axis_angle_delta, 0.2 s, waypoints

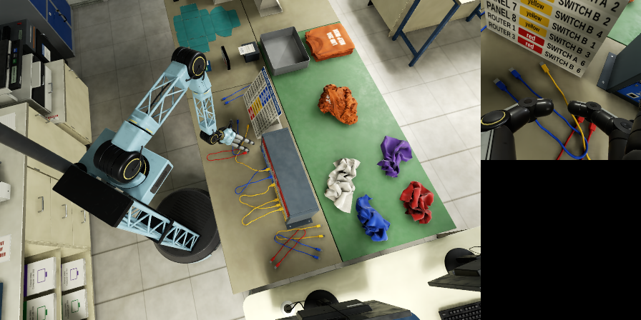R 626 -181 98, 60 -30 -74, -35 -93 9, 20, tips 0 -23 158, 30 125 157, 0 21 160, -30 122 160. Camera -26 -639 1659, 30 22 -93, 48 -88 -5

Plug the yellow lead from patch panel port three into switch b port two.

position: 2.1 0.7 -1.5; rotation: 0.25 0.95 0.19 8.0; gripper: 2.0; thumb: 0.0 0.0 0.0; index: 0.0 0.0 0.0; middle: 0.0 0.0 0.1; ring: 0.0 0.4 -0.4
